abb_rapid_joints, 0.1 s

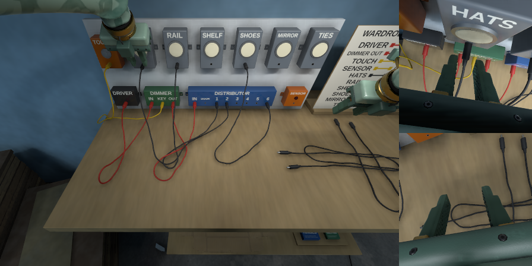R joints 103 72 -92 102 96 -79 61, 565 -420 153, 51 -3 -86, -9 -100 -1, 46. L joints 127 21 -124 68 120 -68 63, 696 184 237, 52 2 -85, 1 -100 -1, 24. Torso joints 311. Base. Head 0 45. Camera 159 0 469, 71 0 -71, 0 -100 0
T_ROB_R: MoveAbsJ [102.9,72.4,-91.6,102.2,96.3,-79.0,60.9], vmax, fine, tool0;
T_ROB_R: g_MoveTo 46.2;
T_ROB_L: MoveAbsJ [127.2,21.1,-123.6,67.9,120.1,-68.2,63.0], vmax, fine, tool0;
T_ROB_L: g_MoveTo 23.5;
Set_torso [310.8];
Set_base [0.0,0.0,0.0];
Set_head [0.1,45.0];

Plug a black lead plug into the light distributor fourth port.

T_ROB_R: MoveAbsJ [99.0,67.8,-91.4,86.9,95.9,-72.6,50.2], vmax, fine, tool0;
T_ROB_L: MoveAbsJ [134.2,27.9,-124.1,84.2,117.2,-70.1,72.3], vmax, fine, tool0;
T_ROB_L: g_MoveTo 26.5;
